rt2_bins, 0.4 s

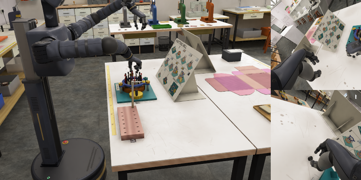R 509 180 46, 0 0 -100, 77 63 0, 14, tips 15 26 125, 15 67 125, 6 43 74, -10 40 66, -21 39 59. L 550 376 316, 0 0 -100, -91 42 0, 25, tips 15 -27 124, 24 -67 126, 6 -67 125, -10 -40 66, -22 -39 59. Base. Camera 576 -1403 629, -4 91 -41, 100 3 -3

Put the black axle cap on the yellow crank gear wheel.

0 129 127 105 127 127 128 217 128 128 128 128 128 128 128 128 128 128 128 128 128 128 128 128 128 128 128 128 128 187 128 128 128 128 128 128 128 128 128 128 128 128 128 128 128 128 128 128
